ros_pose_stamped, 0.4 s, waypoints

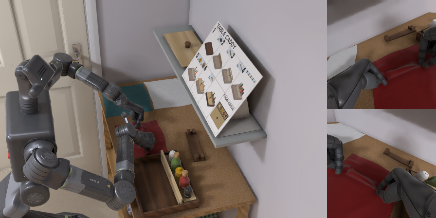R 486 87 22, -1 31 -95, 100 1 -1, 0, tips 16 37 124, 17 50 125, 6 45 63, -10 43 56, -22 42 51. L 487 233 22, 1 -31 -95, -100 -1 -1, 0, tips 8 -54 120, 20 -34 118, 6 -46 63, -10 -42 56, -22 -42 51. Base. Camera 141 -1325 1468, 22 73 -64, 96 -28 2
right_pose: {position: {x: 0.4857, y: 0.0870, z: 0.0217}, orientation: {x: -0.696, y: -0.701, z: -0.108, w: 0.113}}
right_gripper: {position: 0.0000}
right_thumb: {thumb_x: 0.0161, thumb_y: 0.0373, thumb_z: 0.1236}
right_index: {index_x: 0.0168, index_y: 0.0504, index_z: 0.1253}
right_middle: {middle_x: 0.0064, middle_y: 0.0448, middle_z: 0.0627}
right_ring: {ring_x: -0.0105, ring_y: 0.0427, ring_z: 0.0559}
right_little: {little_x: -0.0220, little_y: 0.0418, little_z: 0.0509}
left_pose: {position: {x: 0.4869, y: 0.2326, z: 0.0222}, orientation: {x: 0.702, y: -0.695, z: 0.113, w: 0.106}}
left_gripper: {position: 0.0000}
left_thumb: {thumb_x: 0.0077, thumb_y: -0.0543, thumb_z: 0.1202}
left_index: {index_x: 0.0198, index_y: -0.0339, index_z: 0.1180}
left_middle: {middle_x: 0.0060, middle_y: -0.0465, middle_z: 0.0626}
left_ring: {ring_x: -0.0099, ring_y: -0.0421, ring_z: 0.0561}
left_little: {little_x: -0.0221, little_y: -0.0418, little_z: 0.0510}
base: {forward: 0.0000, left: 0.0000, turn_left: 0.000}

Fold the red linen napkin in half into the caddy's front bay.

right_pose: {position: {x: 0.4851, y: 0.0867, z: 0.0422}, orientation: {x: -0.695, y: -0.701, z: -0.106, w: 0.115}}
right_thumb: {thumb_x: 0.0171, thumb_y: 0.0554, thumb_z: 0.1166}
right_index: {index_x: 0.0208, index_y: 0.0299, index_z: 0.1158}
right_middle: {middle_x: 0.0064, middle_y: 0.0448, middle_z: 0.0631}
right_ring: {ring_x: -0.0107, ring_y: 0.0429, ring_z: 0.0556}
right_little: {little_x: -0.0223, little_y: 0.0416, little_z: 0.0502}
left_pose: {position: {x: 0.4863, y: 0.2322, z: 0.0434}, orientation: {x: 0.702, y: -0.695, z: 0.114, w: 0.105}}
left_gripper: {position: 0.0010}
left_thumb: {thumb_x: 0.0172, thumb_y: -0.0636, thumb_z: 0.1133}
left_index: {index_x: 0.0206, index_y: -0.0312, index_z: 0.1130}
left_middle: {middle_x: 0.0063, middle_y: -0.0439, middle_z: 0.0639}
left_ring: {ring_x: -0.0099, ring_y: -0.0431, ring_z: 0.0566}
left_little: {little_x: -0.0214, little_y: -0.0409, little_z: 0.0518}
base: {forward: 0.0001, left: 0.0004, turn_left: 0.000}
